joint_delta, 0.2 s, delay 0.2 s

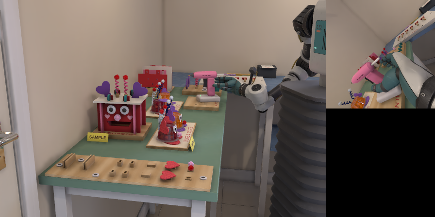R joints -44 42 110 -67 -79 -155, 274 -508 108, 92 -40 -3, -39 -91 10, 76, tips 15 1 124, 21 92 125, 4 92 125, -12 92 122, -28 94 108. Torso joints 360. Base. Camera 774 1088 434, -14 -95 -27, -99 15 0

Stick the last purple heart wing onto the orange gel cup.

R500499500500500500493t500489500i495512500m502454463r501455472l506457492
